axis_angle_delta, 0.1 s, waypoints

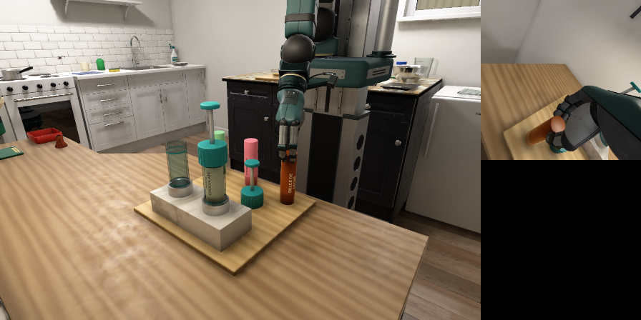R 480 199 137, 0 0 -100, 92 40 0, 30, tips 15 22 124, 24 66 126, 6 67 125. Base. Camera 976 530 365, -66 -65 -38, -70 72 -2

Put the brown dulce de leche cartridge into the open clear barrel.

position: 0.0 -0.1 1.8; rotation: 0.54 -0.32 -0.77 0.6; gripper: 1.2; thumb: 0.2 2.3 -0.6; index: -0.1 -0.9 -0.3; middle: 0.0 -1.2 -0.4
base: 0.0 0.0 0.0
